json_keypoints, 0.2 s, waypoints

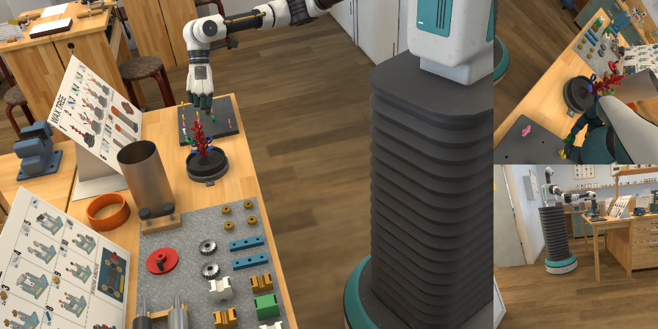R 417 -519 957, 7 -21 -98, 47 87 -15, 6, tips 15 32 124, 15 61 125, 6 44 68, -10 41 61, -21 40 55. Base. Camera 870 633 1657, -34 -72 -60, -83 53 -16
{"arm": {"points": [408.2, -494.4, 1074.5, 410.5, -530.6, 959.4, 422.6, -508.3, 955.4], "thumb": [15.3, 31.7, 124.3], "index": [15.4, 61.2, 125.2], "middle": [6.5, 43.5, 68.4], "ring": [-9.6, 40.9, 61.1], "little": [-21.4, 40.2, 55.1]}, "base": [0.0, 0.0, 0.000]}

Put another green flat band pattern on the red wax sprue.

{"arm": {"points": [400.0, -400.5, 1086.1, 441.7, -458.0, 988.9, 452.0, -441.2, 985.4], "thumb": [16.0, 34.3, 123.9], "index": [16.3, 58.2, 124.3], "middle": [6.4, 43.5, 68.3], "ring": [-9.6, 41.1, 61.1], "little": [-21.1, 40.2, 54.9]}, "base": [0.2, -0.4, -0.001]}
